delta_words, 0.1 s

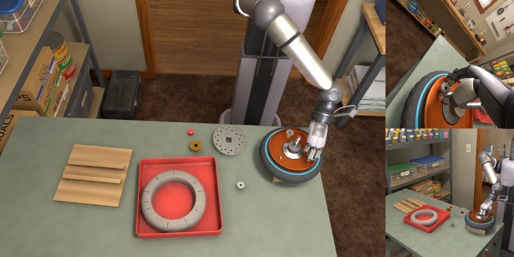R 376 860 520, -1 100 0, -35 0 -94, 28, tips 12 18 104, 21 59 105, 5 60 105, -8 34 53. Base. Camera 984, 0 81 58, 100 0 0

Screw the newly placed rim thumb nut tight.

R right 1 away 2 ccw 36 tipright 1 close 1t500500500i499500500m500500500r500500502 B500500500
